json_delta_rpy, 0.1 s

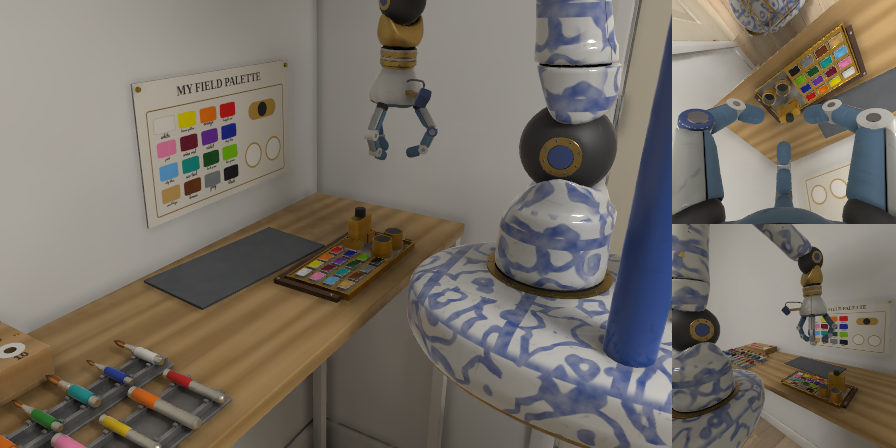R 367 -136 204, 3 0 -100, 91 41 2, 47, tips 0 -32 133, 28 16 133, -28 16 132. Base. Camera -77 761 474, 49 -79 -37, -85 -53 1

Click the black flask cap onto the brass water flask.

{"done": true}
